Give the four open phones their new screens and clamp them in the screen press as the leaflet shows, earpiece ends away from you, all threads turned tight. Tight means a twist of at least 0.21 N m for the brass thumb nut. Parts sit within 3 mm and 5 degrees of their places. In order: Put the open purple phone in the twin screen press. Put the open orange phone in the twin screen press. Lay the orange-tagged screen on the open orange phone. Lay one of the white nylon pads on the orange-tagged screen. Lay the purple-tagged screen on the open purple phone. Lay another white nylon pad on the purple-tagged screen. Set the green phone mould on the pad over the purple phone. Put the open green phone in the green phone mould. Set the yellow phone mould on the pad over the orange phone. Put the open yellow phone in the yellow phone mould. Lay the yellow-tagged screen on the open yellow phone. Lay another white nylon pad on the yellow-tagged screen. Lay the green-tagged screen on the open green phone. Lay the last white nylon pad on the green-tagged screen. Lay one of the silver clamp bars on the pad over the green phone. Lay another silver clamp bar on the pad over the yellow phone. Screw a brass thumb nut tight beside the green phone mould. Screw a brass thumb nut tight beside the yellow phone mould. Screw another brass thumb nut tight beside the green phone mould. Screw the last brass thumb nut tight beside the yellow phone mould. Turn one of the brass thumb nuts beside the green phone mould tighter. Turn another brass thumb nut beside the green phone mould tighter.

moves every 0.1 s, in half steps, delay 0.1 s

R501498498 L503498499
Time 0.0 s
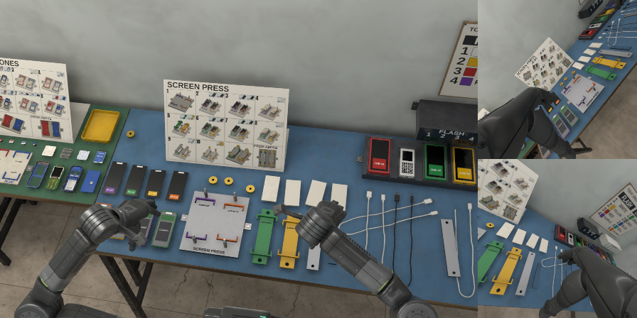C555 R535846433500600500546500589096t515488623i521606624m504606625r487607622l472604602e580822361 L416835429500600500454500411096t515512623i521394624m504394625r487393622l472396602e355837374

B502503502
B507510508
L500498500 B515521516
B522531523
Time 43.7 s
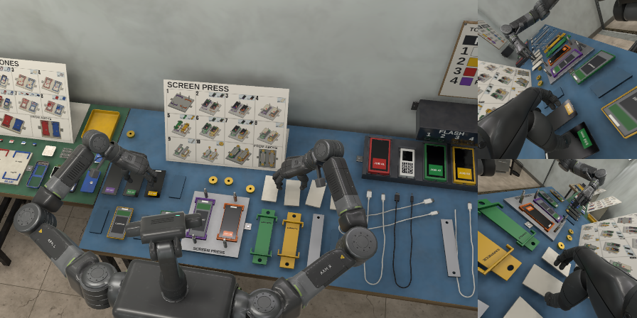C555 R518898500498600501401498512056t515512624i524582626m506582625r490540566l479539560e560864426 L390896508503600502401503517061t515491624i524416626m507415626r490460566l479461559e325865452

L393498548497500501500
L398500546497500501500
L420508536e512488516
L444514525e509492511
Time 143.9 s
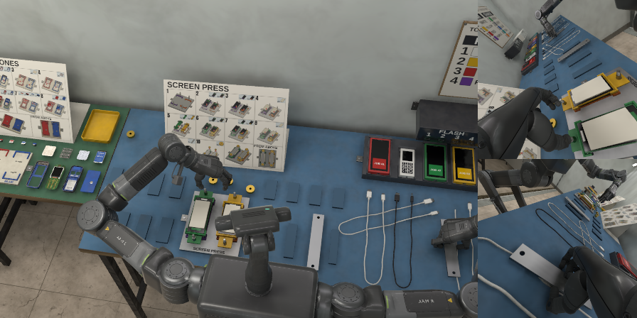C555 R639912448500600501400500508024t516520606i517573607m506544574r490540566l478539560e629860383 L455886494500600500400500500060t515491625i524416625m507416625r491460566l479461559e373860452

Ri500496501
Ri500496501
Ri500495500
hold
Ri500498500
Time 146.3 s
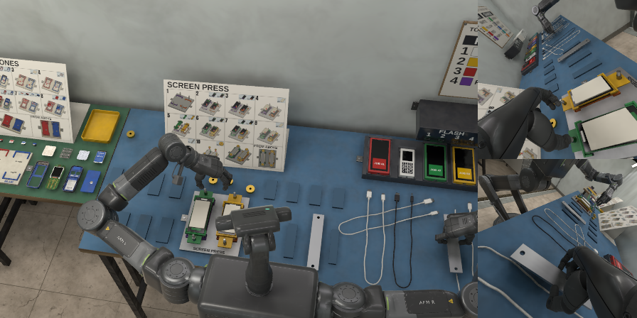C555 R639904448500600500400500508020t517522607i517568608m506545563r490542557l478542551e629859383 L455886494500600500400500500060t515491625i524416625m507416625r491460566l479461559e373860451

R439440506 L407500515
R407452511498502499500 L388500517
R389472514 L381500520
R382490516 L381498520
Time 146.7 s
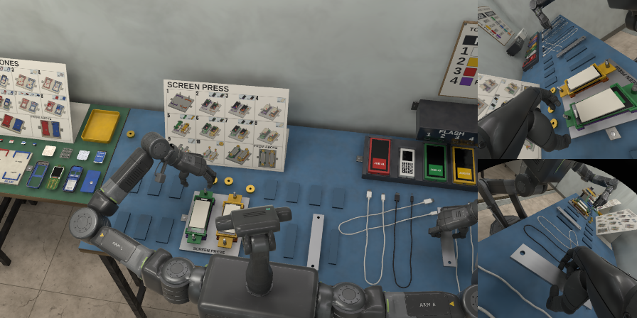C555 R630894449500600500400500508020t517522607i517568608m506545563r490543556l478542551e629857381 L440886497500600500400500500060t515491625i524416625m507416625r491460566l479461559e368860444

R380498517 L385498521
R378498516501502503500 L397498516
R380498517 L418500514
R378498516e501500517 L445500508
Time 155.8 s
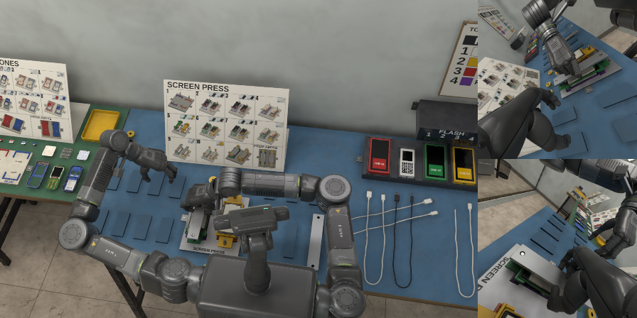C555 R443898477495600501402495518020t515522607i517568608m506545563r490543556l478542551e547853463 L411886502500600500400500500060t515491625i524416625m507416625r491460566l479461559e364859436

R501504498
R501512498
hold
R503504497
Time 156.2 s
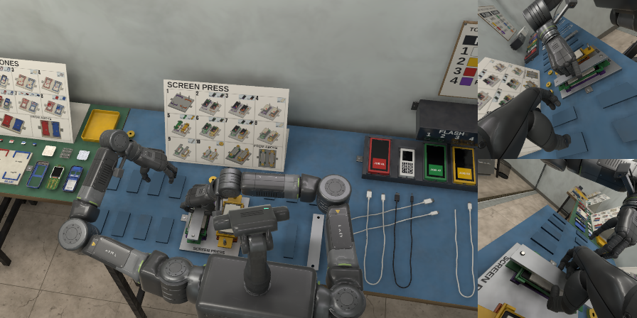C555 R443900477495600501402495518020t515522607i517568608m506545563r490543556l478542551e547854463 L411886502500600500400500500060t515491625i524416625m507416625r491460566l479461559e364859436

hold
hold
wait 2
R501498498500502500500t500501499i500497499
Rt499500500i500499500
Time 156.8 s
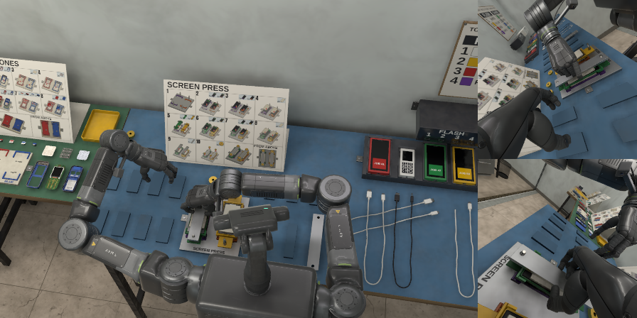C555 R443900477495600501402495518020t515522607i517568608m506545563r490543556l478542551e547854463 L411886502500600500400500500060t515491625i524416625m507416625r491460566l479461559e364859436

Rt500499500i500501500
R501494498t500498500i500501500
R503482499500498500500t500497500i500502499
R503466497t500497500i500503499
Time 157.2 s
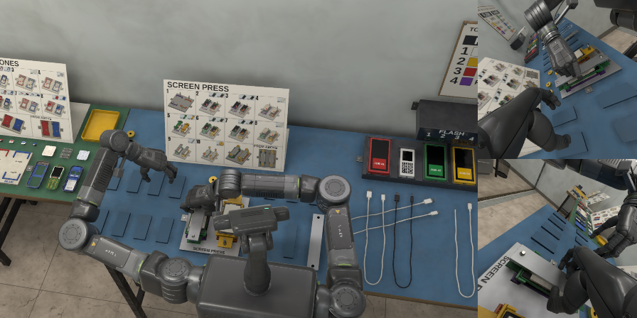C555 R443900477495600501402495519022t515520607i517570608m506545563r490543556l478542551e547854463 L411886502500600500400500500060t515491625i524416625m507416625r491460566l479461559e364859436

R503454497t500495501i499508499m500499504r500498503l500499503
R501448496t500497500i499506500m500500506r500499503
R501450498t500499500m500500506r500498506l501498506e495456496
R501458498m500500506l500499504e495450494
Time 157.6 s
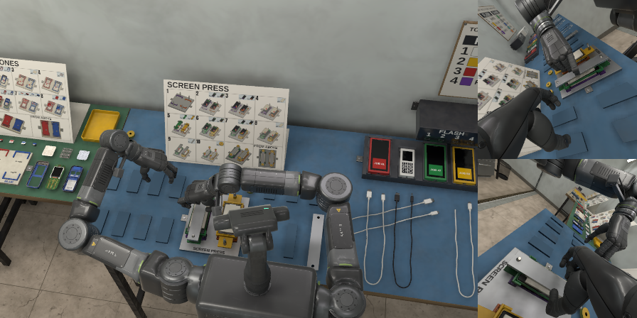C555 R443892476495600501402495518030t515516607i516577608m506545568r490542559l478541553e547851463 L411886502500600500400500500060t515491625i524416625m507416625r491460566l479461559e364859436

R501472498t501501500m500499505l500500503e493460496
Rm500499504r500500502l500500502
Rr500500502
R503498499r500500502
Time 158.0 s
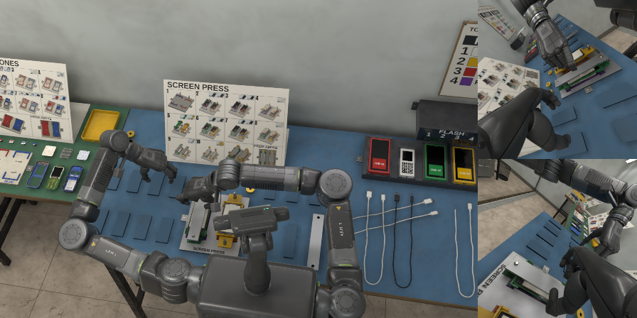C555 R443888476495600501402495518029t516517607i516577608m506544574r490541563l478540558e547844462 L411886502500600500400500500060t515491625i524416625m507416625r491460566l479461559e364859436

Rr500500502l501500501
Rt500499501i500501502m500500501
Rt501495508i500507510m499501512
Rt501486515i502518516m499510532
Rt498478514i505525512m499538546
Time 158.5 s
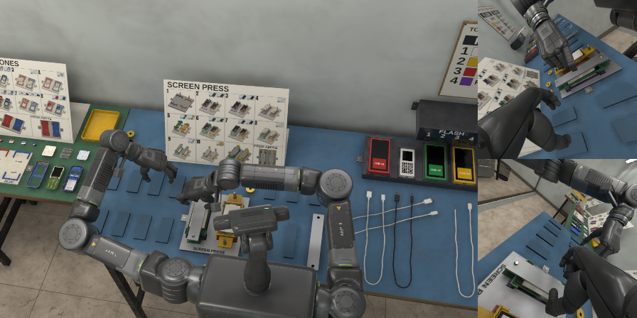C555 R443888476495600501402495518030t516516608i516578609m506543575r490541565l479540559e547844462 L411886502500600500400500500060t515491625i524416625m507416625r491460566l479461559e364859436

Rt498478507i506516506m501559536r500499501l500499501
Rt499486502i505509501m501544518
Ri504503500m501525502
Rt500498500m501511500
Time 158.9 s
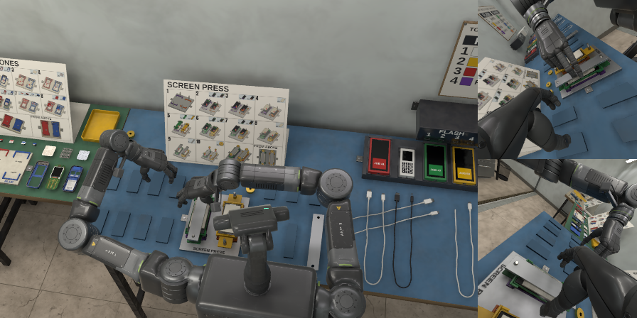C555 R443888477495600501402495518095t515490623i522604624m506596626r490540566l479539560e547844462 L411886502500600500400500500060t515491625i524416625m507416625r491460566l479461559e364859436

Ri501500500
Rm500504500
R514498494t500505501i500491501m500492499
R535498488t500511501i500486501m500488499
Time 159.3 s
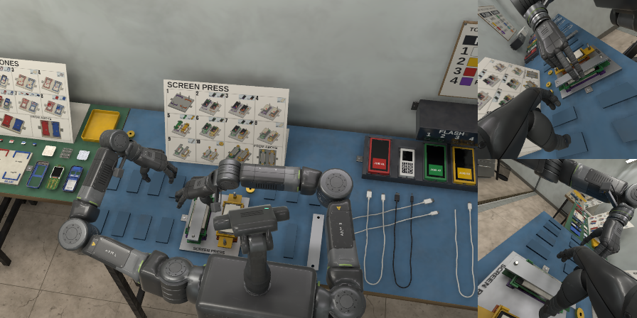C555 R443888477495600501402495518096t515488623i524606624m507606626r490540566l479539560e547844462 L411886502500600500400500500060t515491625i524416625m507416625r491460566l479461559e364859436

R566498483t500512501i500486501m500489500
R591498476t500512500i500488500m500489500
R609498471501500498500t500511500i500488500m500487500e602496483
R617498467t500512500i500489500m500488500e604494476
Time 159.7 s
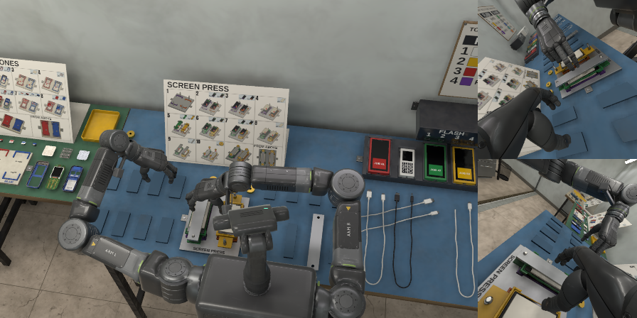C555 R453888474495600501402495518074t515502625i524589626m506593625r490540566l479539560e558844461 L411886502500600500400500500060t515491625i524416625m507416625r491460566l479461559e364859436

R619496468t500512500i500494500m500488500e611498467
R617498467t500510500i500495500m500495500e606506462
R619498468499500497500t500503500i500496500m500495500e607508454 Le499494497
R619500468t500502500e601510445
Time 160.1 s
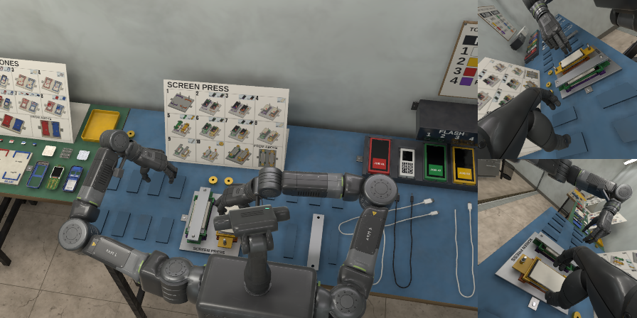C555 R472888469495600502402495518049t515514625i524579626m506579625r490540566l479539560e579844455 L411886502500600500400500500060t515491625i524416625m507416625r491460566l479461559e364859436

R618498470499498497500t500502500i500498500r500500499l500501499e604514436
R619498468t500501500r500501500l500501500e600514426 L501498496
R618498470499498497500
R621498468
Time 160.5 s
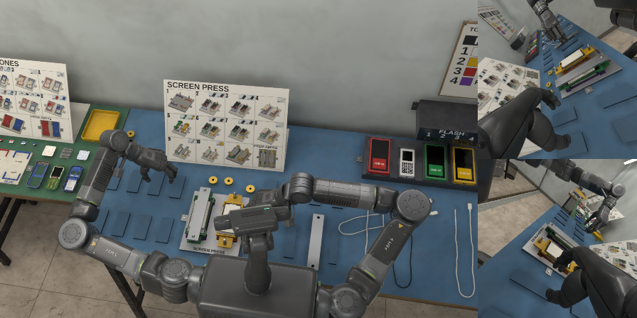C555 R497888463496600501402496518042t515518625i524575626m506576625r490540566l479539559e599846443 L411886502500600500400500500060t515491625i524416625m507416625r491460566l479461559e363858436

R619500468
R619500468r500499500
R614510470e565518392
R605528472499500497500e554518395
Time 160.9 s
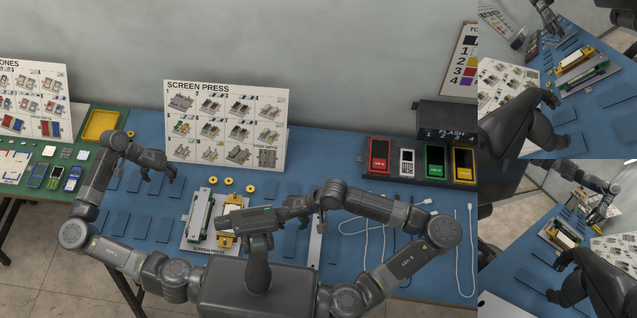C555 R520888457497600501402496518042t515518625i524575626m506575625r490541566l478540560e616851425 L411886502500600500400500500060t515491625i524416625m507416625r491460566l479461559e363858436

R580544479
R548554486
R518544495
R504524499
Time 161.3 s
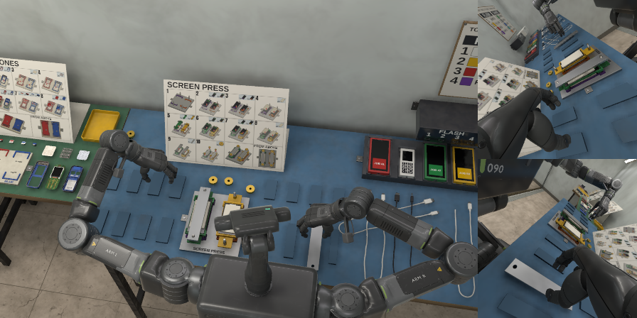C555 R535895453497600501402497518042t515518625i524575626m506575625r490540566l478540560e624855408 L411886502500600500400500500060t515491625i524416625m507416625r491460566l479461559e363858436

R500506500
hold
hold
R504518501
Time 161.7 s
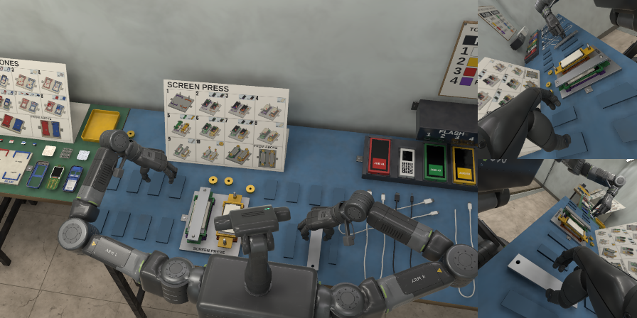C555 R536898453498600501402498518042t515518625i524575626m506575625r490540566l478540560e625856408 L411886502500600500400500500060t515491625i524416625m507416625r491460566l479461559e363858436

R504538501
R504546501
R502534501500500500500
R503518499
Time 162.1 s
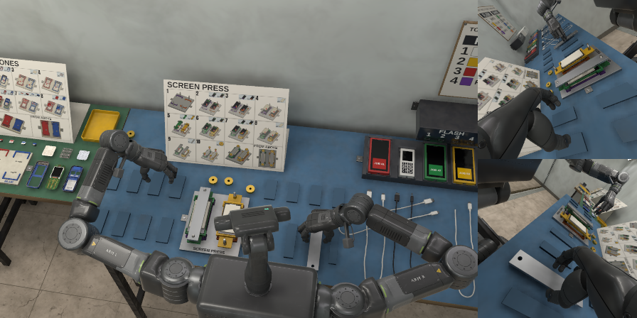C555 R536903454498600501402498518042t515518625i524575626m506575625r490540566l478540560e625858407 L411886502500600500400500500060t515491625i524416625m507416625r491460566l479461559e363858436

R501506498
hold
hold
Rt500505500i500494500m500495500
hold
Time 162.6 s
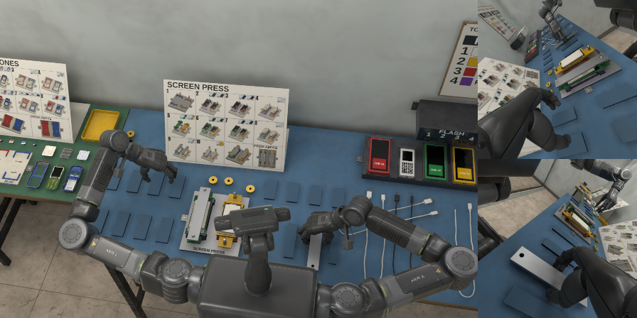C555 R536907454498600500402498518042t515518625i524575626m506575625r490540566l478540560e625859408 L411886502500600500400500500060t515491625i524416625m507416625r491460566l479461559e363858436

Rt499505500i500494500m500495500
Rt499505500i500500499m500495500
Rt500502500i500498500m500499500
Rt501506499i499495499m500498499r500501498l500500499
Rt501510498i499493499m500496498r500500497l501500497
Rr500500497
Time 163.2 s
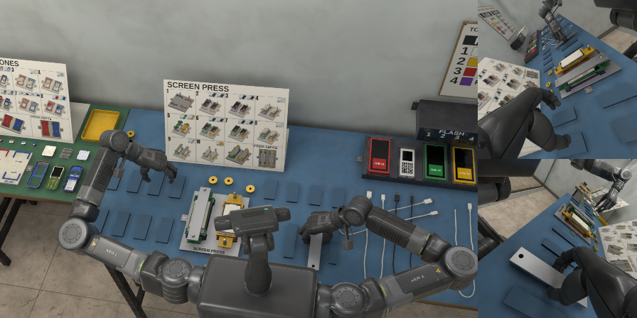C555 R536906454498600500402498518034t515522625i524571626m506571626r490540566l478540560e625859408 L411886502500600500400500500060t515491625i524416625m507416625r491460566l479461559e363858436

R501494498t501510498i499493499m500495499r500500497l501500497
R501482498r500500497
R501462498r500500497l500500498
R498438499r500500497l500500498
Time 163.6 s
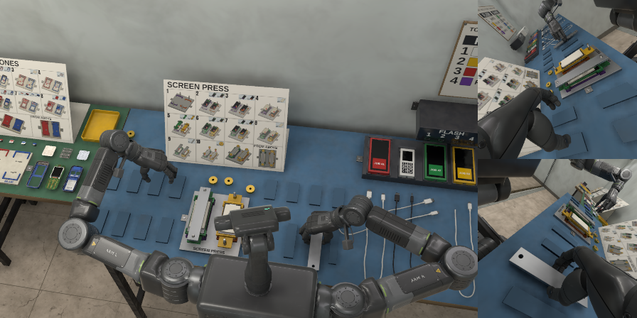C555 R536906454498600500402498518032t515523625i524569626m507570625r490540562l479540556e625859408 L411886502500600500400500500060t515491625i524416625m507416625r491460566l479461559e363858436

R478426504e489468530
R446424512r500501497l500501498e471462566
R416442522e456464595
R397468527e441474607
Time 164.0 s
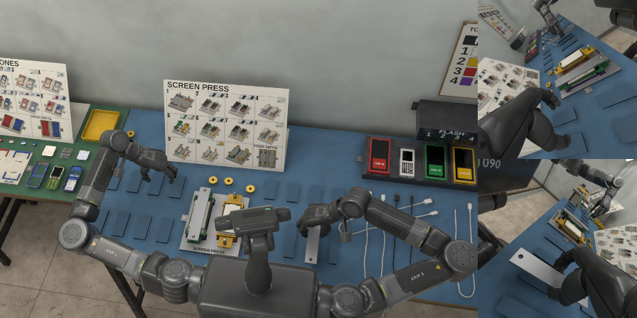C555 R534895454498600501402498518032t515523625i523569626m507570625r490540559l479540554e623854413 L411886502500600500400500500060t515491625i524416625m507416625r491460566l479461559e363858436

R389490528r499501499l500501498e428480610
R385496527e419482607
R385498527e410482600
R387498528t501511498r500501499e405484590
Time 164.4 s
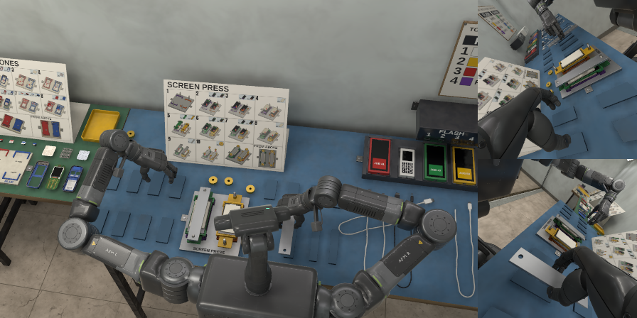C555 R511890460498600500402498518032t515523625i523569626m507570625r490541557l478541551e609849434 L411886502500600500400500500060t515491625i524416625m507416625r491460566l479461559e363858436

R386496530e399486582
R386498530e398488571
R387498528e392490563
R389500528e391492554
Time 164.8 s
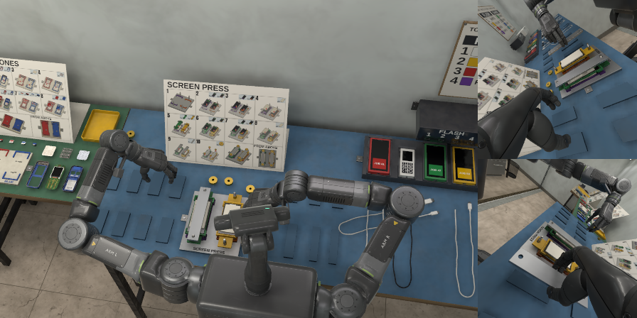C555 R492890465498600500402499518032t515523625i523569626m507570625r490542556l478542551e591846450 L410886502500600500400500500060t515491625i524416625m507416625r491460566l479461559e363858436

R404504525e403496541
R427508519
R457508512
R482504503
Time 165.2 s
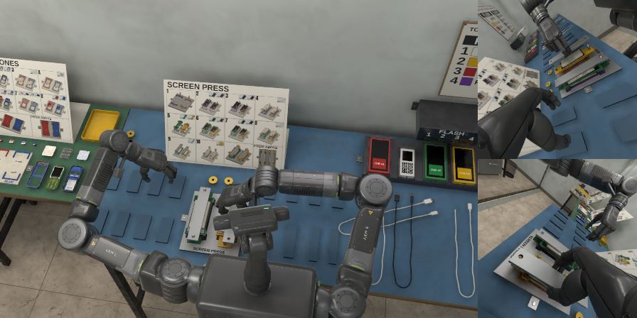C555 R471891471499600500402499518032t515523625i523569626m507570625r490542556l478542551e573845458 L410886502500600500400500500060t515491625i524416625m507416625r491460566l479461559e363858436

hold
hold
hold
R502498501499500502500
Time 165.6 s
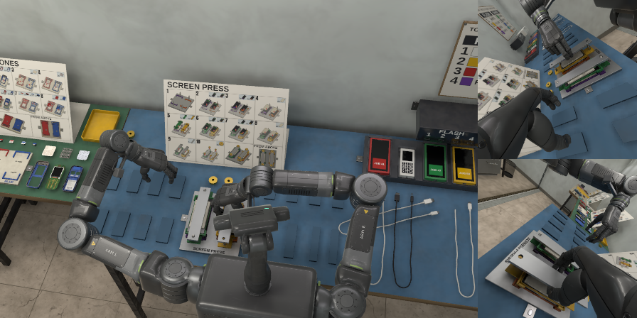C555 R467892472498600500402498518032t515523625i523569626m507570625r490542556l478542551e570846459 L411886502500600500400500500060t515491625i524416625m507416625r491460566l479461559e363858436

R503498503496500505500
R504500501
R504502499
R503508497
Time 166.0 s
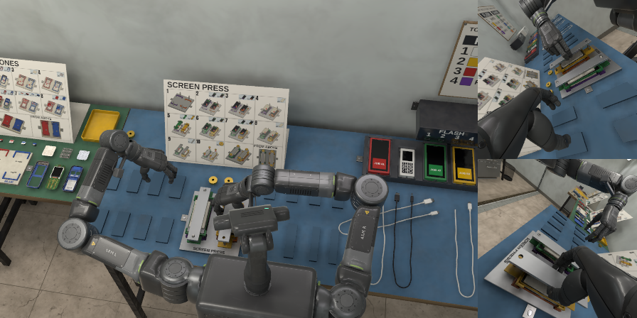C555 R468892472496600498402496518032t515523625i523569626m507570625r490542556l478542551e571847459 L411886502500600500400500500060t515491625i524416625m507416625r491460566l479461559e363858436

R501512498
R501510498
hold
hold
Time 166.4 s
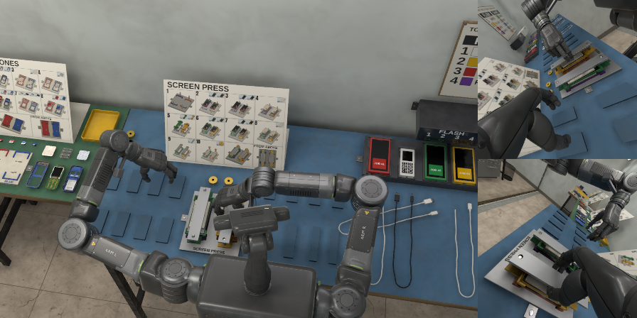C555 R468894472496600498402496518032t515523625i523569626m507570625r490542556l478542551e571849459 L411886502500600500400500500060t515491625i524416625m507416625r491460566l479461559e363858436

hold
R501506496
R501512496
R501512496
hold
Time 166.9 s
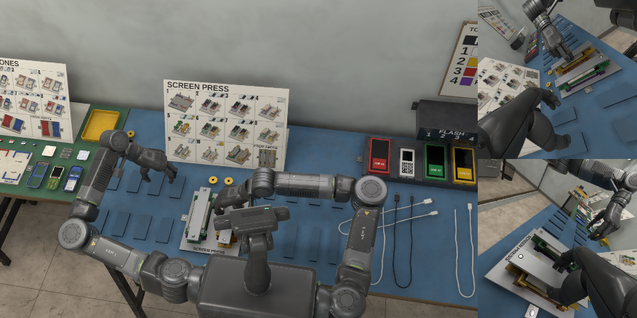C555 R468896472496600499402496518032t515523625i523569626m507570625r490542556l478542551e571850459 L411886502500600500400500500060t515491625i524416625m507416625r491460566l479461559e363858436

hold
R503504499t501508498i500496499m499497499r500501500 L501498498500502500500t500498500i500503500m500503500
Rt500503500i500498500m500499500 Lt500492500i500508500m500508500
Rt500499500i500501500m500501500r500499500 Lt500499500i500501500m500501500
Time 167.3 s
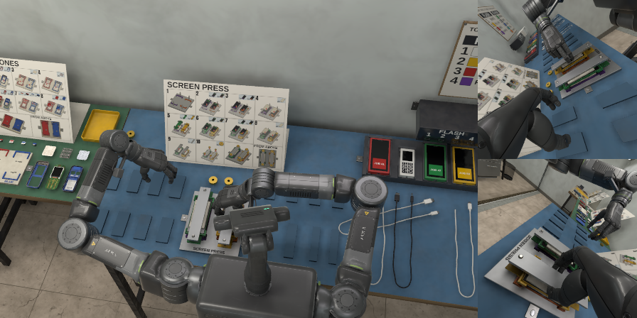C555 R468896472496600499402496518032t515522625i524569626m506570625r490543556l478542551e571850459 L410886502500600500400500500057t516490625i524418625m507417625r491460566l479461559e363858436

R503500499t500499500i500501500r500499500 L506496500t500494500i500502500m499503500r499500499l500500499
R503488499t500498500i500502500m500502500 L522496505t499497500i500504500m500504500r499500500l501500500
R504474501t500497500i500503500m500503500 L545496512502504501500i500505500m500505500
R512462516t500495500i500507500m500506500r500500501l500499501 L570498518502508501500t500496500i500505500m500505500r500500501l500500501
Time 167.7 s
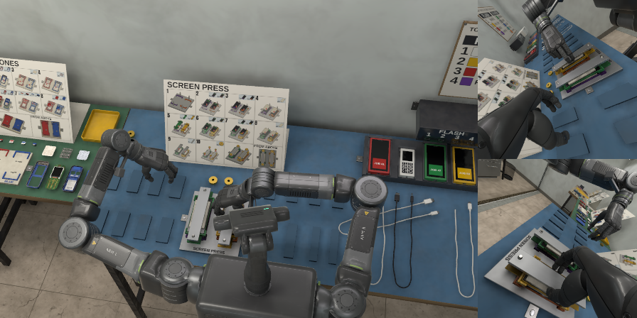C555 R468895472496600498402496518036t515520625i524571626m506571626r490542556l478542551e571850459 L413886503500600500400500501046t515484625i524423625m506423625r490460565l479461559e364858437

R522462536500498500500r500498503l501498503 L592496522500510500500t500497500i500501500m500501500
R537474564501490498500t500498500r500499506l501498505 L603496526500510500500t500493499i500503499m500503499r500499498l500500498
R547486584501480498500l500499503e499516502 L608496529500512500500t500499500i500501500m500501500r500499500l501500500
R552496596503474497500i500499500r500500503l500500502 L608500529502512501500t500496500i500503500m500503500r500500499l501500499
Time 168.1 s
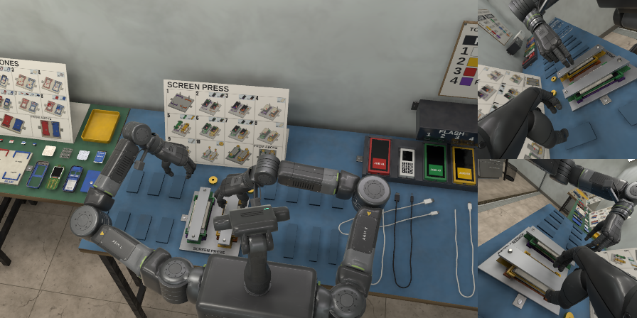C555 R472889481497600499401497514046t515516625i524578626m506577626r490540561l479539555e572849458 L429886508500600500400500507037t515479624i524427625m506427625r490460565l478461559e370860447

R551500598503474497500r500500502l500500502 L605508526500512500500t500501500i500500501m500500501r500500501l500500501
R546516588503474497500r500500502 L590528522503512499500t500501500m500499500
R541530578503476497500r500500502 L572550518501510498500i500499500r500500501
R529544549503482497500r500500502l500500502 L543558509e522520517
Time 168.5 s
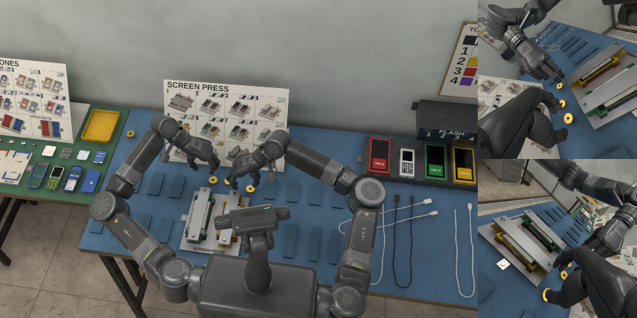C555 R482891499499600499400499497045t515516625i524577626m506577626r490540564l478539557e570853460 L448889513500600500401500516037t515479624i524427626m506427625r490460566l478461559e381862460

R514542523r500500502 L520552502500502500500
R505530504 L505530497
Rl501500501
hold
